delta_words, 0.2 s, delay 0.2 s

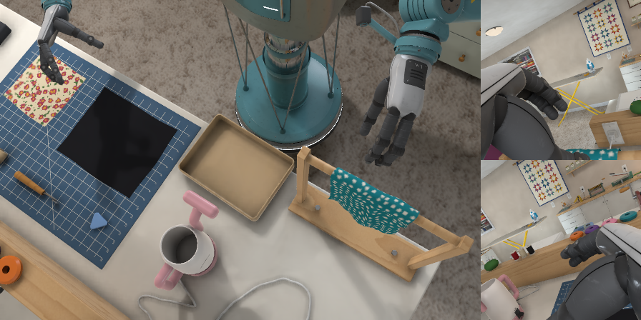R -462 832 524, 69 31 -66, -66 -11 -74, 96, tips 15 -12 123, 21 106 124, 4 106 125. L 125 669 243, -41 77 -50, -3 53 85, 56, tips 15 -12 124, 21 -82 126, 4 -82 125. Camera 1088, -11 94 31, 99 12 0

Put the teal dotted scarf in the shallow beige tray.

L right 32 down 14 near 6 tipnear 6 cw 7 tipright 14 open 1t500500499i500499500m500500500
